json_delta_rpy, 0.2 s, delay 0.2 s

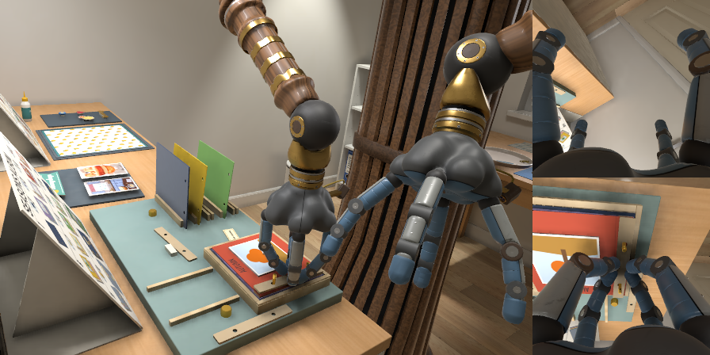R 521 205 76, 2 0 -100, 66 75 2, 13, tips 0 -16 178, 16 8 178, 5 16 179, -13 -8 176. L 555 456 243, 47 22 -85, -36 93 4, 195, tips 0 110 179, 110 0 179, 0 -110 179, -110 0 179. Base. Camera 979 675 531, -58 -72 -38, -80 59 10

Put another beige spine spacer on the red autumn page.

{"right": {"position": {"x": -0.2, "y": -0.1, "z": 1.4}, "grip": 0.18, "thumb": {"thumb_x": 0.0, "thumb_y": -12.4, "thumb_z": 3.4}, "index": {"index_x": 16.2, "index_y": -1.0, "index_z": 5.5}, "middle": {"middle_x": -0.2, "middle_y": 16.4, "middle_z": 5.4}, "ring": {"ring_x": -16.3, "ring_y": 0.9, "ring_z": 5.5}}}
